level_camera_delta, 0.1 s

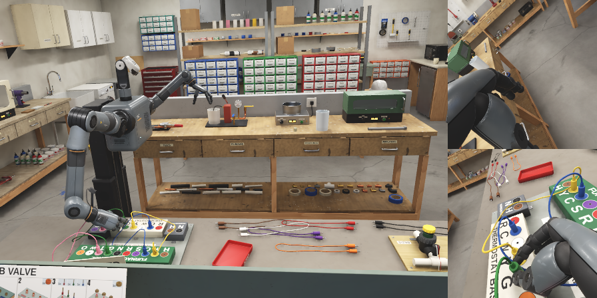R -482 783 1334, 26 61 75, 85 23 -48, 1, tips 15 34 123, 24 58 125, 6 45 63, -14 43 57. L -179 509 2433, 0 100 0, -99 0 12, 96, tips 17 13 122, 29 -106 123, 6 -107 125, -18 -107 121. Base. Camera 868, -2 33 94, 100 5 0

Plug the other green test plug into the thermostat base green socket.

R500505500500500500499t504509497i499491497m500500500r500500500 L500500500 B500500500
